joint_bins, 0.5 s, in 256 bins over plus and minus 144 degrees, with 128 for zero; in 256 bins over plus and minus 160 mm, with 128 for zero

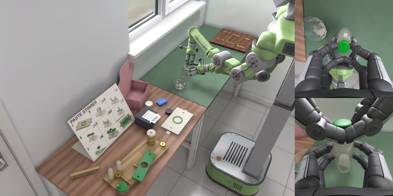R joints -22 -14 15 97 -14 -36 124, 600 -42 102, 93 16 -34, 17 -99 0, 40, tips 18 -28 146, 18 28 146, -18 28 146, -18 -28 146. L joints -26 30 48 28 129 136 -100, 586 -46 171, 0 0 -100, 26 -97 0, 22, tips 19 19 146, 18 -20 146, -18 -5 140, -18 4 140. Torso joints 704. Base. Camera -59 1509 1275, 41 -62 -67, -83 -56 0

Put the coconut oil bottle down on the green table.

128 128 128 128 128 128 128 51 128 128 128 128 128 128 128 128 128 128 128 128 129 126 132 125 129 126 108 12 128 128 128 128 128 128 128 128 128 128 128 128 128 128 128 128
